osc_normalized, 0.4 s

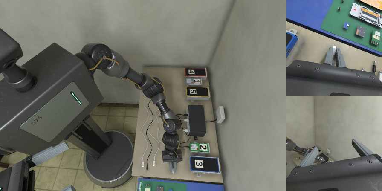R 389 -67 746, 36 93 -7, 86 -30 41, 110. L 558 175 22, 44 -47 -76, -73 -68 0, 11. Base. Camera 569 10 1104, -37 36 -86, 78 62 -7

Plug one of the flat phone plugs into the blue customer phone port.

[0.000, 0.000, 0.000, 0.000, 0.000, 0.000, -1.00, 0.039, 0.080, 0.282, 0.002, 0.000, 0.299, 1.00, 0.000, 0.000, 0.000]
